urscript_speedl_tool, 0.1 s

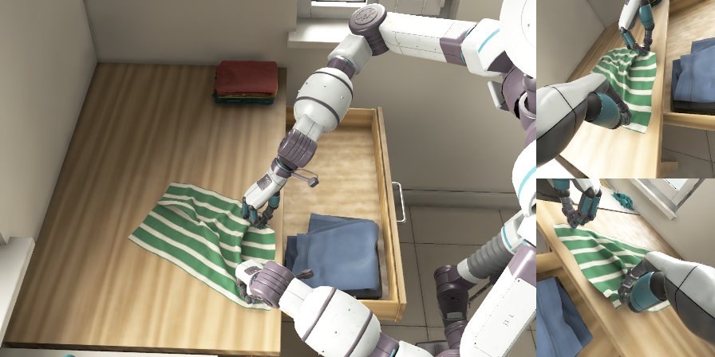R -4 1470 1183, 1 100 0, -90 1 -43, 0, tips 25 55 151, 34 68 154, 6 65 152. L -22 1469 926, 0 100 0, 54 0 -84, 0, tips 19 -55 153, 28 -65 155, 6 -61 154. Base. Camera 1618, 1 74 67, 100 -1 0

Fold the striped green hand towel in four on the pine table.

speedl(in_tool([-0.004, 0.008, -0.047, 0.00, 0.00, 0.00]), a=5) # right
rq_move(255) # right
set_thumb([0.000, 0.000, 0.000]) # right
set_index([0.000, 0.000, 0.000]) # right
set_middle([0.000, 0.000, 0.000]) # right
speedl(in_tool([-0.006, -0.001, -0.050, 0.00, 0.00, 0.00]), a=5) # left
rq_move(254) # left
set_thumb([0.000, 0.000, 0.000]) # left
set_index([0.000, 0.000, 0.000]) # left
set_middle([0.000, 0.000, 0.000]) # left
set_base([0.000, 0.000, 0.00])
